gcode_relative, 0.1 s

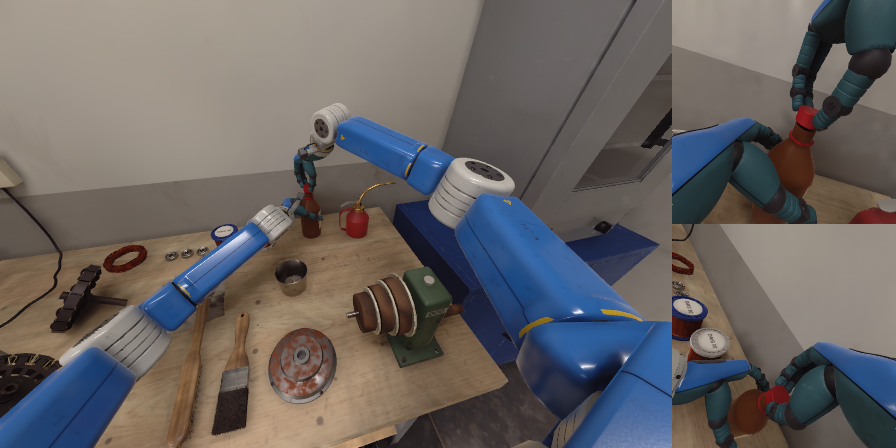R 758 -86 1091, 0 0 -100, 90 43 0, 25, tips 15 27 124, 21 66 125, 4 67 125. L 758 -88 996, 36 -77 -53, -91 -42 0, 88, tips 15 4 124, 21 -99 125, 4 -98 125. Base. Camera 139 -22 1412, 77 -19 -61, -24 -97 0

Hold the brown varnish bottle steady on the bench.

T1 G91 G1 X0.0 Y0.0 Z-0.6 A0.0 B0.0 C0.0 S9.1
T2 G91 G1 X0.0 Y0.0 Z0.0 A0.0 B0.0 C0.0 S86.2
T2 M100 (thumb) 0.0 -3.1 0.0
T2 M100 (index) 0.1 3.0 0.2
T2 M100 (middle) 0.0 2.0 0.0
